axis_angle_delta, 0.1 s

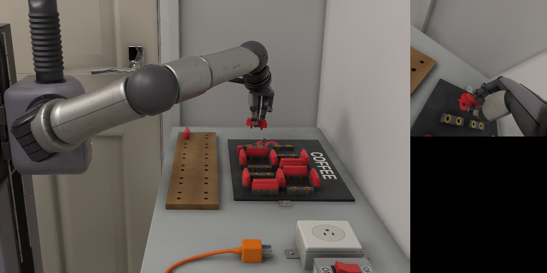R 535 35 61, 0 1 -100, 45 89 1, 9, tips 12 26 104, 20 47 105, 6 48 105, -9 36 47. Base. Camera 364 -1133 426, 3 94 -33, 100 -4 0

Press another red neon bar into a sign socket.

position: 4.4 -2.0 -0.4; rotation: 0.02 -0.04 1.00 19.5; gripper: 0.0; thumb: 0.2 1.8 -0.7; index: -0.2 -1.1 -0.4; middle: -0.1 -0.8 -0.5; ring: 0.0 0.0 0.1
base: 0.0 0.0 0.0
